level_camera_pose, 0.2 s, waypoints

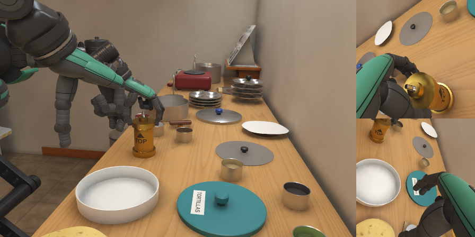R -133 160 419, -1 100 0, 62 1 78, 80, tips 15 -1 124, 24 95 125, 6 95 125, -10 40 66, -21 39 59. L -100 275 806, -1 100 2, -99 0 -16, 64, tips 16 -7 124, 24 -86 125, 6 -87 125, -10 -40 64, -21 -39 57. Base. Camera 384, 1 31 95, 100 -2 0
R467540355499600500562501578080t500500500i500500500m500500500r500500500l500500500 L475569452499600502401500484064t500500500i500500500m500500500r500500500l500500500 B500500500

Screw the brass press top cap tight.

R467540355499600499562501578080t499500500 L475570452499600502405499530049t501476498i499513500m500512498r500500497l501500498
